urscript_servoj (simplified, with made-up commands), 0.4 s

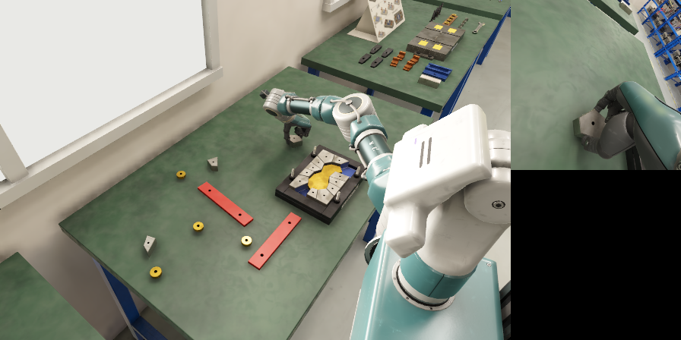R joints 89 67 -120 44 76 -78 111, 421 -719 867, -1 0 -100, -59 -81 0, 25, tips 15 19 124, 15 74 125, 7 44 68, -10 40 60, -21 39 55. Torso joints 691. Base. Camera 177 309 1696, 26 -67 -69, -92 -38 2
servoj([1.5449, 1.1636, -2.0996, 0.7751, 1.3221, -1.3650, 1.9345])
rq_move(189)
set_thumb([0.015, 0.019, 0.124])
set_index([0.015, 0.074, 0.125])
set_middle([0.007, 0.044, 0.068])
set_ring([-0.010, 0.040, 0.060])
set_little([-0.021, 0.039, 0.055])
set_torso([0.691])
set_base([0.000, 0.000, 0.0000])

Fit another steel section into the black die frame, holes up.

servoj([1.5682, 1.1753, -2.0972, 0.7926, 1.3071, -1.3824, 1.9328])
rq_move(228)
set_thumb([0.017, 0.043, 0.118])
set_index([0.018, 0.051, 0.119])
set_middle([0.007, 0.044, 0.064])
set_ring([-0.010, 0.041, 0.057])
set_little([-0.021, 0.041, 0.051])
set_base([0.000, 0.000, 0.0002])
